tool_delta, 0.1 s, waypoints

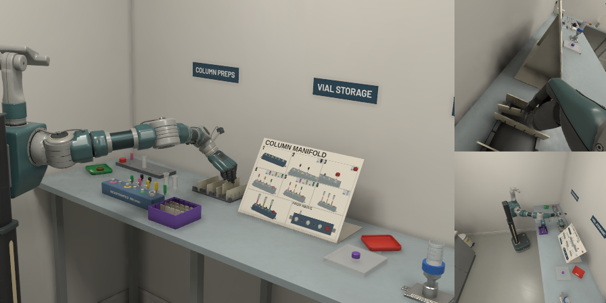R 38 720 2180, 22 94 26, 76 0 -65, 0, tips 15 37 124, 17 50 125, 7 44 68, -9 40 61, -21 40 55. Base. Camera 1633, 1 27 96, 100 -3 0

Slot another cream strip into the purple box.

R507500482500500499500t501507498i501498498m500500498r499500499l500500499 B500500500
